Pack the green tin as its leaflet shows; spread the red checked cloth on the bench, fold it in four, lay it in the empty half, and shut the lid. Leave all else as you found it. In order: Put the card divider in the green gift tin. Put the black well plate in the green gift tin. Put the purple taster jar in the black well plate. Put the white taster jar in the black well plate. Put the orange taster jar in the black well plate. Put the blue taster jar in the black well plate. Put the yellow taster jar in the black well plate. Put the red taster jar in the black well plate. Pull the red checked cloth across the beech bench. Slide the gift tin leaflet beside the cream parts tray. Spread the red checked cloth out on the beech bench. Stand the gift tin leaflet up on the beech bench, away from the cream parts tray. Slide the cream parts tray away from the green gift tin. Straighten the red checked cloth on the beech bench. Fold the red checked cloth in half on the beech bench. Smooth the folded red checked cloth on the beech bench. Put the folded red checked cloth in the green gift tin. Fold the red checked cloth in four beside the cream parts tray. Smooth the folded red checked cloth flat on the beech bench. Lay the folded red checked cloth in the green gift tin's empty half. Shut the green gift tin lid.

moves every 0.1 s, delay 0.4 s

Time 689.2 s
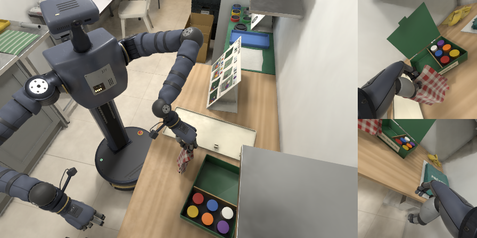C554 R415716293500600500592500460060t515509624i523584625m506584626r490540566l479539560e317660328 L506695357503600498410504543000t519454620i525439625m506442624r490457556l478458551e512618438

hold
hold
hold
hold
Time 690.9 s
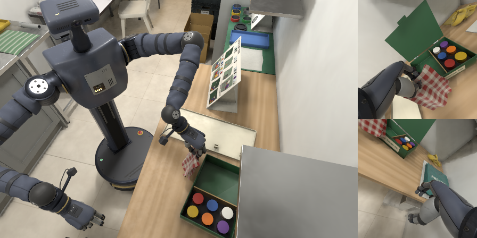C554 R415716293500600500592500460060t515509624i523584625m506584626r490540566l479539560e317660328 L518699352505600498410506544000t519454620i525439625m506442624r490457556l478458551e513622437

L526521487498500497500e501525491
L524523489498500497500e502530492
L523524490498500497500e500528492
L520525491498500497500e497524490
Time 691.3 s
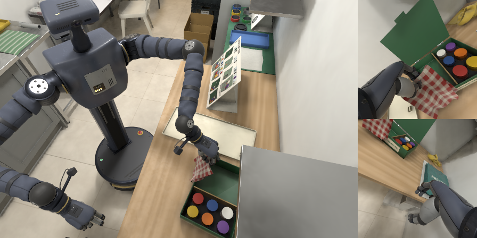C554 R415716293500600500592500460060t515509624i523584625m506584626r490540566l479539560e317660328 L532706346508600497410509544000t519454620i525439625m506442624r490457556l478458551e514629433

L518525491499500497500e494521489
L515525492499500497500
L514524493498500497500
L513524494498500497500
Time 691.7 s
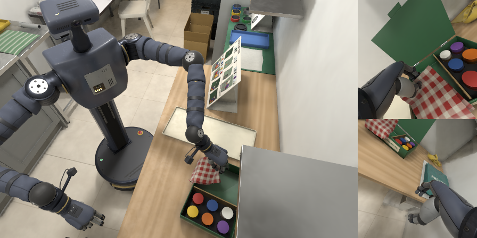C554 R415716293500600500592500460060t515509624i523584625m506584626r490540566l479539560e317660328 L543716341511599494411513543000t519454620i525439625m506442624r490457556l478458551e514640429

L514522494498499497500
L513519493498500497500
L514518493498500497500e490524491
L514517493498500497500e489527491
